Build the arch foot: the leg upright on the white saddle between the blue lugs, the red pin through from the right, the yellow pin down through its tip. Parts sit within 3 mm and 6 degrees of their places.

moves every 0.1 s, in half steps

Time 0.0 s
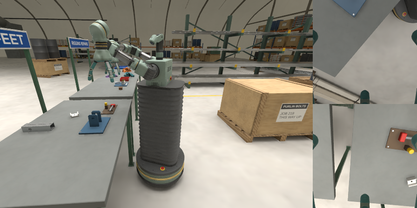C522 R403556597500600500469500405142t500418647i571541647m429541647e441507656 L430540451500600500531500595142t500582647i571459647m429459647e412496517

R503498502 L503496502
B500502504
B501506513
B501512527
B502519541
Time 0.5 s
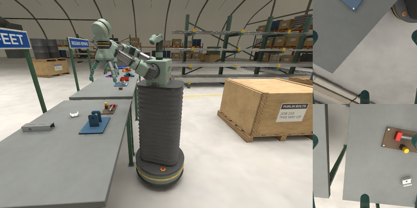C522 R401556590500600500474500403142t500418647i571541647m429541647e438507651 L435539445500600500526500597142t500582647i571459647m429459647e413496511

B502525553
B502529563
B502532570
B502534575
L506496503 B502536578
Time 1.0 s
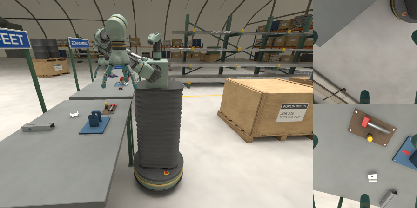C522 R396556546500600500498500400142t500418647i571541647m429541647e418507617 L464540413500600500502500600142t500582647i571459647m429459647e426496475

B502536578
B502534576
B502532570
B502528562
B502524551
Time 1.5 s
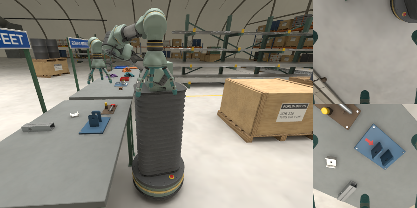C522 R403556501500600501523501403142t500418647i571541647m429541647e406507575 L502540390500600501477499597142t500582647i571459647m429459647e451496440

B501518540
B501512527
B501505513
B501502504
B501501501
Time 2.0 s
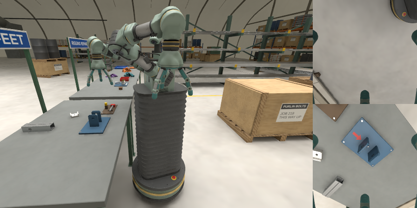C522 R407556490500600500529500404142t500418647i571541647m429541647e405507561 L513540386500600500470500596142t500582647i571459647m429459647e460496430

B501501503
B502501506
B502503509
B503504510
B504504511
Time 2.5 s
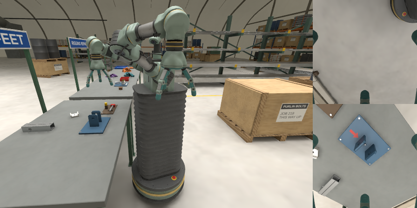C522 R408556486500600500532500405142t500418647i571541647m429541647e404507556 L517540384500600500468500595142t500582647i571459647m429459647e463496427

B504504513
B504504514
B505505515
B506505516
B505506517
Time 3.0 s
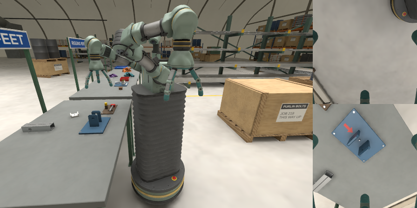C522 R409556478500600500537500407142t500418647i571541647m429541647e401507548 L523540382500600500463500593142t500582647i571459647m429459647e467496422

B505506518
B506506518
B506506519
B505506518
B505506518
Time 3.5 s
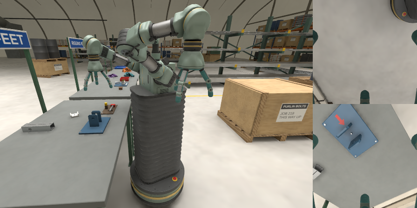C522 R411556467500600500543500410142t500418647i571541647m429541647e399507537 L532540380500600500457500590142t500582647i571459647m429459647e473496415

B506506517
B506506517
B505505516
B504505515
B504505514
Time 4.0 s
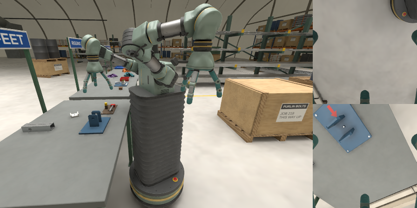C522 R414556458500600500548500412142t500418647i571541647m429541647e398507527 L539540378500600500452500587142t500582647i571459647m429459647e479496410

R503496506 B504504512
B503503510
B503503509
B502503507
B502502505
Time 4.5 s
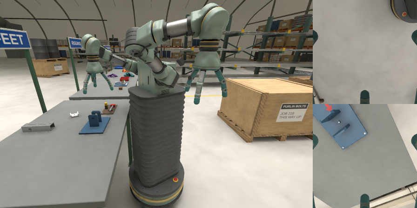C522 R416556453500600500551500414142t500418647i571541647m429541647e397507521 L543540377500600500449500586142t500582647i571459647m429459647e482496407

B501501503
hold
hold
hold
hold
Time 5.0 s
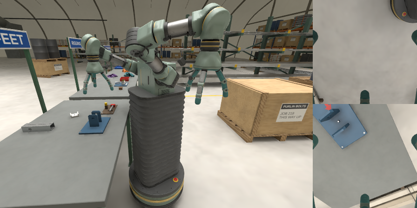C522 R416556452500600500551500414142t500418647i571541647m429541647e397507520 L544540377500600500448500586142t500582647i571459647m429459647e483496406

hold
hold
hold
hold
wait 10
E494500
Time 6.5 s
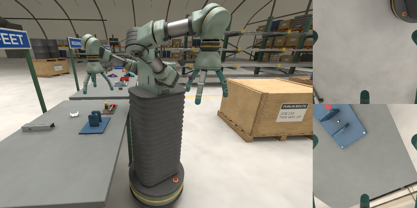C522 R416556452500600500551500414142t500418647i571541647m429541647e397507520 L544540377500600500448500586142t500582647i571459647m429459647e483496406

E476499
E447498
E415497
E385497
E360496
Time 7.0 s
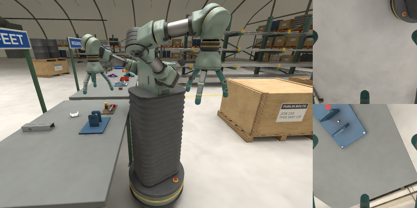C522 R416556452500600500551500414142t500418647i571541647m429541647e397507520 L544540377500600500448500586142t500582647i571459647m429459647e483496406

E343496
E335495
E336495
E347495
E365496
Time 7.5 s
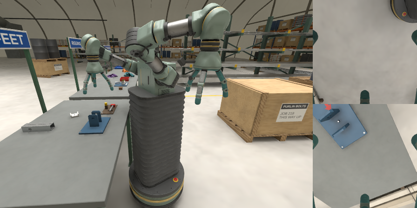C522 R416556452500600500551500414142t500418647i571541647m429541647e397507520 L544540377500600500448500586142t500582647i571459647m429459647e483496406

E392497
E425498
hold
hold
hold
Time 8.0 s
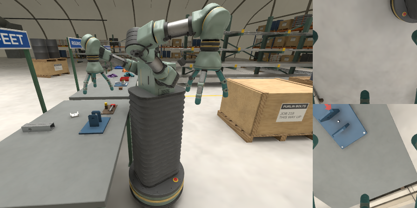C522 R416556452500600500551500414142t500418647i571541647m429541647e397507520 L544540377500600500448500586142t500582647i571459647m429459647e483496406

hold
hold
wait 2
R481512521500488500500t500507500i494497500m506497500
R460528539502474502500t500512500i490494500m510494500
R434546561502458502500t500511500i490494500m510494500
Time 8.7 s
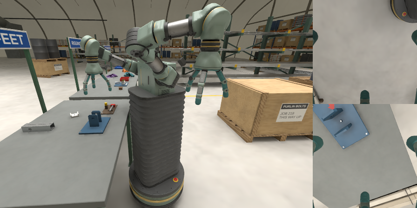C522 R413558455500600501557501418129t500427647i563536647m437536647e396507522 L544540377500600500448500586142t500582647i571459647m429459647e483496406

R419560576502446502500t500509499i491495499m509495499
R407568584502440504500t500506500i491495500m509495500
R404572589502436504500t500505500i490494500m510494500
R402572591502434504500t500505500i490494500m510494500
R402572591504434504500t500507500i490494500m510494500
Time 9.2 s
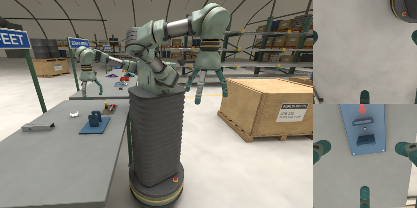C522 R395571470497600501585503447100t500438647i549528647m451528647e386514537 L544540377500600500448500586142t500582647i571459647m429459647e483496406

R400572591502434506500t500508500i490494500m510494500
R400574591502434506500t500508500i490494500m510494500
R400574593500434506500t500508500i490494500m510494500
R400572593500434506500t500509500i490494500m510494500
R400572593500434506500t500509500i489494500m511494500
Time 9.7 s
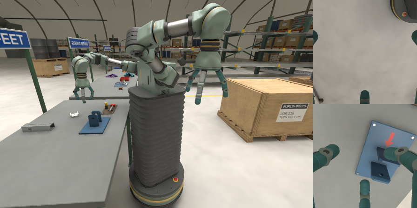C522 R375586487493600500599507488069t500451647i534519647m466520647e379521556 L544540377500600500448500586142t500582647i571459647m429459647e483496406

R400572593500434506500t500511500i489494500m511494500
R400572591500434506500t500512500i489494500m511494500
R402574591500434506500t500512500i494496500m506496500
R402572591498436506500t500512500i495497500m505497500
R406568586498438506500t500513500i496498500m504498500
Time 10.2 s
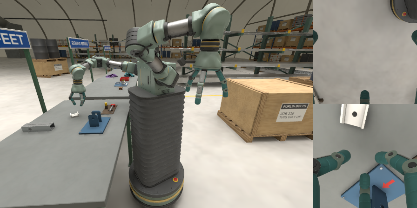C522 R356600504491600497595510531039t500469647i522513647m478513647e377529573 L544540377500600500448500586142t500582647i571459647m429459647e483496406

R419558576498446504500t500503499i494497498m506497498
R436546560498456504500t500511495i483490492m517490492
R461530541t500502499i498499499m502498499
Rt500510497i491495496m509495496
R495504510500494502500t500497503i508505504m492505504
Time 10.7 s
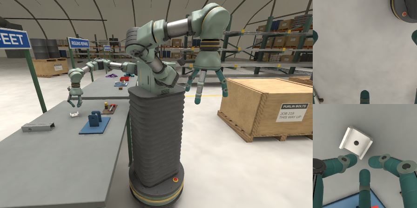C522 R346608513490599493585512551015t500480644i512507643m488507643e377534581 L544540377500600500448500586142t500582647i571459647m429459647e483496406

Rt500499501i502501501m498501501
Rt500497502i508505503m492505503
Rt500500501
hold
Ri502501501m498501501
R502496502
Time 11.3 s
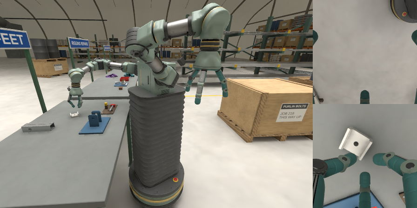C522 R346608513490599494584512552029t500477647i519511646m481511646e378534582 L544540377500600500448500586142t500582647i571459647m429459647e483496406

R502494502
hold
hold
hold
hold
R502518500
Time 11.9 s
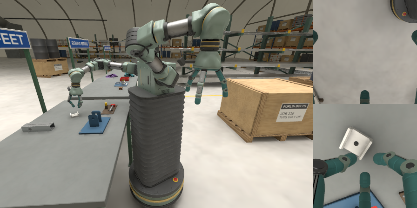C522 R346607513490599494585512552030t500477647i520512647m480512647e378534582 L544540377500600500448500586142t500582647i571459647m429459647e483496406

R502536498
R502552498
R502554498
R502550500
R502544500
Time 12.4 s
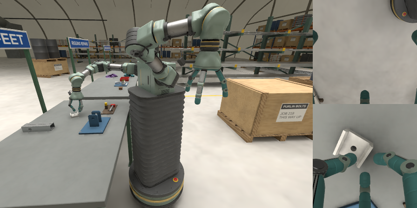C522 R346617513490599494585512552030t500477647i520512647m480512647e377539580 L544540377500600500448500586142t500582647i571459647m429459647e483496406

R502538502
R502532502t500504500i496498500m504498500
R502522502t500505500i496497500m504497500
R502514502t500505500i495497500m505497500
Rt500505500i495497500m505497500
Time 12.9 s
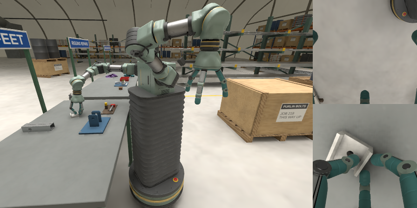C522 R346622513490599494584512552020t500482647i516509647m484509647e377543580 L544540377500600500448500586142t500582647i571459647m429459647e483496406

Rt500505500i495497500m505497500
Rt500505500i495497500m505497500
Rt500505500i495497500m505497500
Rt500500499i495497499m506497499
Rt500500499i494496499m506496499
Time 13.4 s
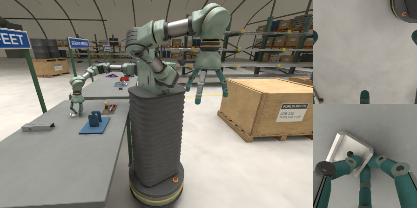C522 R346623513490599494584512552009t500485647i510506647m490506647e377543580 L544540377500600500448500586142t500582647i571459647m429459647e483496406

Ri494496499m506496499
Ri495496499m505496499
Rt500505498i495496496m506496496
Rt500513494i486491490m514491490
Rt500519490i479487483m521487483
Rt500520489i478487482m522486482
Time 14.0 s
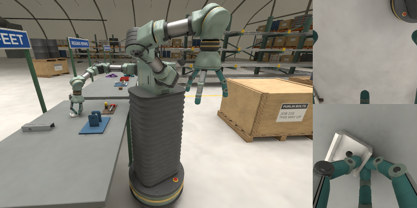C522 R346623513490599494585512552003t500486646i506504646m495504646e377543580 L544540377500600500448500586142t500582647i571459647m429459647e483496406

R500494500t500520489i478486482m522486482
R502476500500502500500
R504454498498506500500
R521436489498512500500
R541428477500516500500
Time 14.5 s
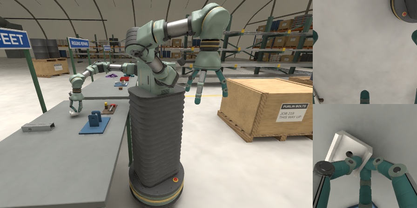C522 R347617512489599493586512549002t500486646i506504646m495504646e377541580 L544540377500600500448500586142t500582647i571459647m429459647e483496406

R565430460500520500500
R584436444500522500500
R598442437500522500500
R604446433500522500500
R606448433500522500500
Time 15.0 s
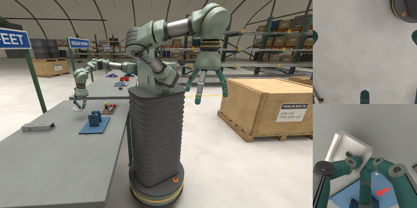C522 R361606502489599495592512538002t500486646i506504646m495504646e377534574 L544540377500600500448500586142t500582647i571459647m429459647e483496406

R606446431500524500500e501466426
R606448431500524500500e505464418
R608452431500524500500
R608458431500524500500
R610466431500522498500
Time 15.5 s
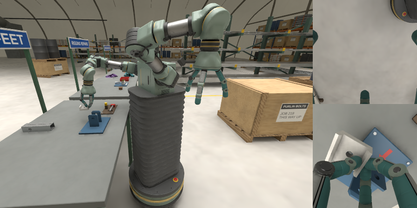C522 R383597487488599497597513521002t500486646i506504646m495504646e377527559 L544540377500600500448500586142t500582647i571459647m429459647e483496406

R611476428500522498500
R610488431500522498500
R596496439500520500500
R579500451500516500500
R552498470
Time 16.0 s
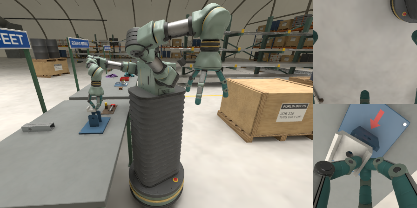C522 R400595476488599499599512509002t500486646i506504646m495504646e381526541 L544540377500600500448500586142t500582647i571459647m429459647e483496406

R529498486
hold
hold
hold
R500498502
hold
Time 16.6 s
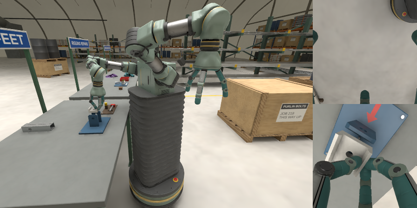C522 R404595474488599499599512507002t500486646i506504646m495504646e382526537 L544540377500600500448500586142t500582647i571459647m429459647e483496406

hold
hold
R498498504
hold
hold
hold
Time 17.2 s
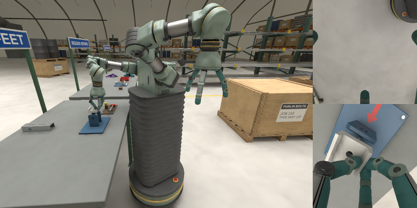C522 R403595473488599499599512507002t500486646i506504646m495504646e382527538 L544540377500600500448500586142t500582647i571459647m429459647e483496406

hold
R500512502500504500500
R500526500
R502546500500504500500
R502558500
R500568502500502500500
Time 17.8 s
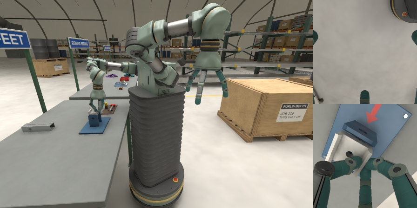C522 R403600473488599499599512505002t500486646i506504646m495504646e381530536 L544540377500600500448500586142t500582647i571459647m429459647e483496406

R500570504
R500570504
R502566504
R502556502
R502546502
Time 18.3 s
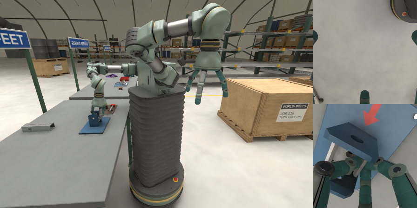C522 R403614473488599500599512505002t500486646i506504646m495504646e381540535 L544540377500600500448500586142t500582647i571459647m429459647e483496406

R500536502
R502530504
R500520502
hold
hold
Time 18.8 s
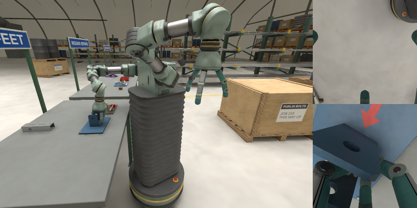C522 R403620473488599499599512505002t500486646i506504646m495504646e381544535 L544540377500600500448500586142t500582647i571459647m429459647e483496406

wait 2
R500500504t500515493i483489488m517489488
Rt500505498i494496497m506496497
Rt500499500i501500500m499500500
Rt500498500i502501500m498501500
Rt500497499i503501499m497501499
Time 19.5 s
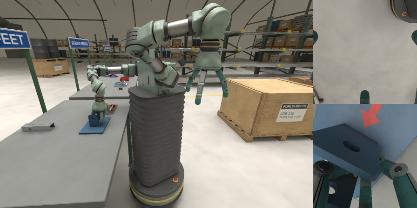C522 R403620473488599499599512505007t500484646i508506646m493506647e381544535 L544540377500600500448500586142t500582647i571459647m429459647e483496406

R502496504t500496500i503502500m497502500
R502474504t500492500i510505500m489505500
R502446504t500491500
R500420502t500497500m493503500
R500406502t500503500i503501500
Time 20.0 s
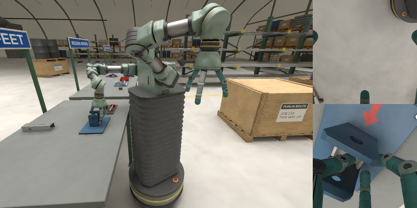C522 R403613473488599499599512505026t500476646i517510646m483510646e381540535 L544540377500600500448500586142t500582647i571459647m429459647e483496406

R500400502
R500398502
R500404502
R500418504
R502442504
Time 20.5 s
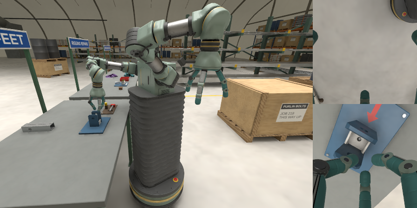C522 R403595473488599499599512505024t500480646i517510646m483510646e382528537 L544540377500600500448500586142t500582647i571459647m429459647e483496406

hold
hold
hold
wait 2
B500500501
B500500504
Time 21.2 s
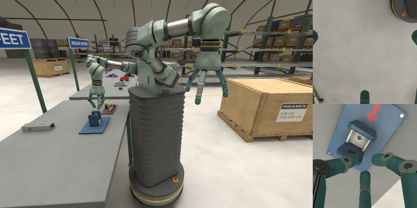C522 R403593473488599500599512505024t500480646i517510646m483510646e382525537 L544540377500600500448500586142t500582647i571459647m429459647e483496406

B500501508
B500501511
B500501514
B500501516
B500501516
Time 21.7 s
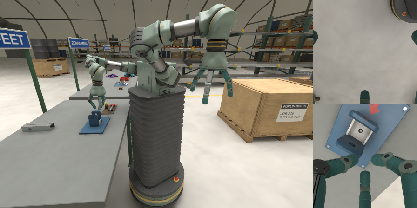C522 R406593469488599499599512508024t500480646i517510646m483510646e382525532 L550540378500600500445500584142t500582647i571459647m429459647e488496405

B500501514
B500501512
B500500509
B500500505
hold
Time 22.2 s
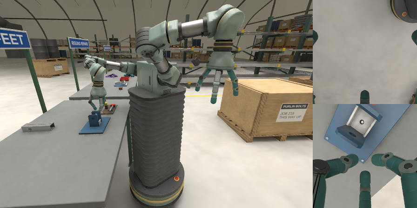C522 R408593464488599499598512513024t500480646i517510646m483510646e382525527 L556540380500600500442500581142t500582647i571459647m429459647e493496404

hold
hold
hold
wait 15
B499501506
B496504520
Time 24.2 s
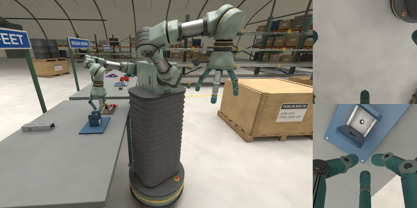C522 R408593464488599499598512513024t500480646i517510646m483510646e382525526 L557540380500600500441500581142t500582647i571459647m429459647e494496404

B491507539
B487510554
B486512561
B487512559
B489510550
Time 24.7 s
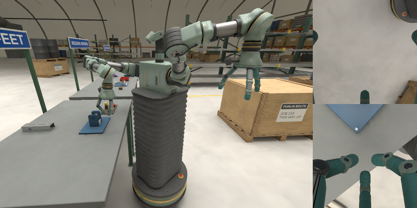C522 R429592448488599496594512531024t500480646i517510646m483510646e391525504 L591540392499600500428499569142t500582647i571459647m429459647e524496404

B492506534
B497502516
B500500511
B503499522
B504498539
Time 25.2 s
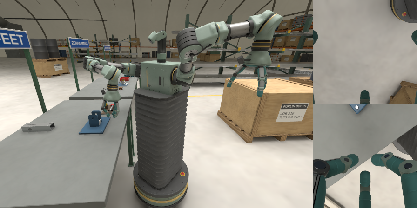C522 R437593441489599495591512539024t500480646i517510646m483510646e395525494 L602539400500600500422500562142t500582647i571459647m429459647e535496406

B505498553
B505499563
B506499571
B507498574
B507497573
